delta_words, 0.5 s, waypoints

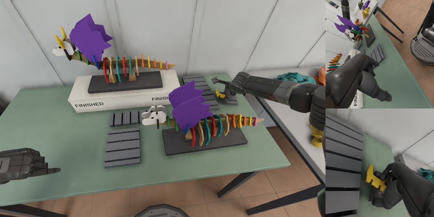R 347 586 593, 2 100 3, 32 -3 95, 18, tips 17 24 106, 17 70 108, 6 44 74, -10 40 66, -21 39 60. L -371 468 149, -4 97 26, -98 2 -19, 61, tips 15 6 125, 15 -96 127, 6 -44 74, -10 -40 66, -22 -39 60. Base. Head -8 47. Camera 1400, 0 75 66, 100 0 0

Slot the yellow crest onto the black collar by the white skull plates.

R down 2 tipaway 0 close 6t500504501i500495500m499500500r500500499l500500499 L near 1 tipaway 0 close 1t500500500i500497499m500500500r500500500l501500499 B500500500 E500500
